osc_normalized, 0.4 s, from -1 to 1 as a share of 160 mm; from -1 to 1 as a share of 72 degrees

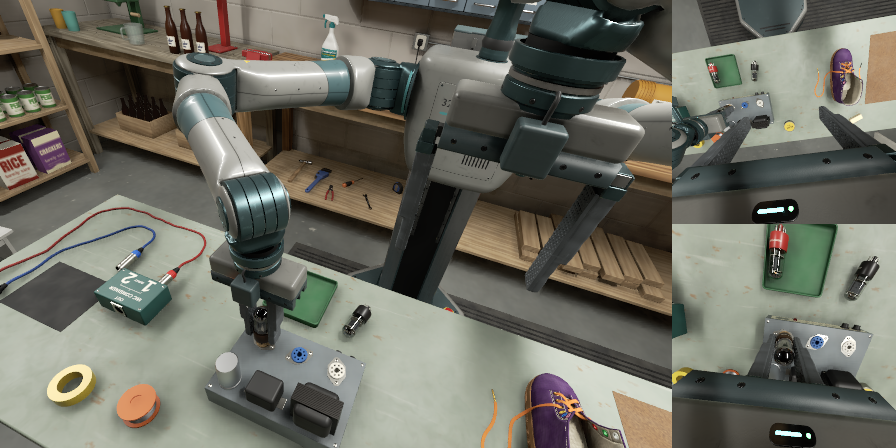R 665 -238 82, 0 0 -100, 0 100 0, 32. L 638 7 343, 0 0 -100, 0 100 0, 128. Camera 933 -58 575, -75 -22 -63, -35 93 10

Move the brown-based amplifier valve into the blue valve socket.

[0.002, 0.006, 0.075, 0.000, 0.000, -0.021, 0.66, -0.003, 0.001, 0.002, 0.000, 0.000, 0.000, -1.00]
